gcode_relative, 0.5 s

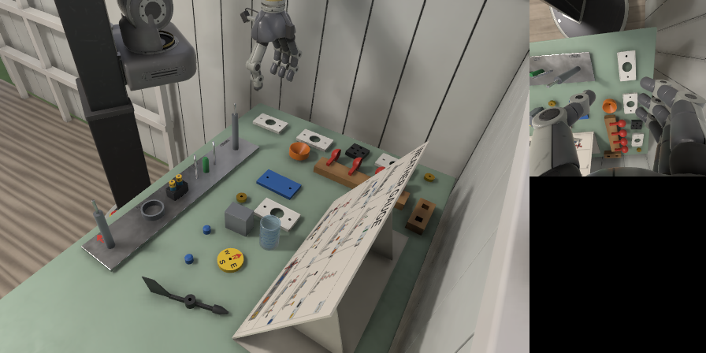R 325 -218 192, 2 -2 -100, 93 36 1, 73, tips 0 -51 177, 30 45 178, 0 46 178, -30 46 178. Base. Camera -125 -1028 665, 36 64 -68, 89 -45 4

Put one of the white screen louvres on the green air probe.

G91 G1 X20.7 Y25.6 Z-105.7 A0.8 B0.4 C8.7 S67.1
M100 (thumb) 0.0 4.1 -1.4
M100 (index) 0.0 -0.2 -0.5
M100 (middle) 0.0 -0.2 -0.4
M100 (ring) 0.0 0.5 -0.5
